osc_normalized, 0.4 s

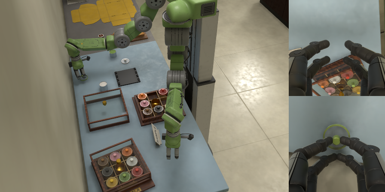R 598 -281 43, 1 -1 -100, -21 98 -1, 11, tips 18 -14 146, 18 13 146, -18 5 143, -18 -6 143. L 220 559 157, 0 0 -100, 35 94 0, 28, tips 19 22 147, 18 -22 147, -18 -21 147, -18 21 147. Base. Camera 484 1402 1408, -13 -70 -70, -97 24 -7

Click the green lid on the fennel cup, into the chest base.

[-0.374, -0.309, 0.199, 0.000, 0.000, 0.000, 1.00, 0.000, -0.039, 0.020, 0.000, 0.053, 0.027, 0.000, 0.055, 0.030, 0.000, -0.046, 0.029, -0.002, 0.000, 0.001, 0.000, 0.000, 0.000, 0.56, 0.000, 0.000, 0.000, 0.000, 0.000, 0.000, 0.000, 0.000, 0.000, 0.000, 0.000, 0.000, 0.000, 0.000, 0.000]
